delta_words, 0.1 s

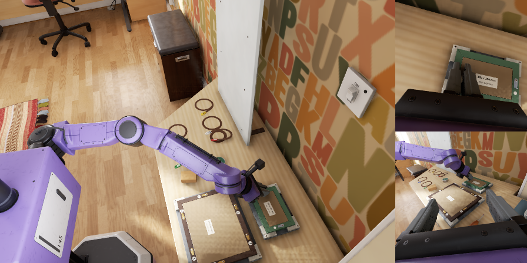R -55 731 119, 40 20 90, 92 -6 -39, 94. L 163 886 478, 62 75 22, 33 0 -94, 9. Camera 931, -6 75 65, 100 8 0

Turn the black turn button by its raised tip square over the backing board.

R right 0 L up 2 near 1 cw 12 open 1
